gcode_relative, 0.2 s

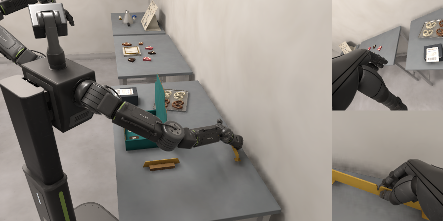R 614 -554 45, 38 32 -87, 64 -77 0, 0, tips 12 33 104, 20 43 105, 5 44 105, -8 34 51, -17 33 46. L 348 395 510, 0 0 -100, -100 0 0, 81, tips 13 10 103, 18 -89 104, 3 -90 105, -11 -90 102, -24 -88 86. Base. Camera -471 -975 945, 66 53 -54, 64 -77 3

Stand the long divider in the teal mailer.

T1 G91 G1 X-0.1 Y0.4 Z18.9 A0.0 B0.1 C0.2 S0.0
T1 M100 (thumb) -0.5 -1.5 0.5
T1 M100 (ring) 0.1 0.1 -1.2
T1 M100 (little) -0.5 -0.1 -1.7
T2 G91 G1 X-0.3 Y-0.2 Z0.1
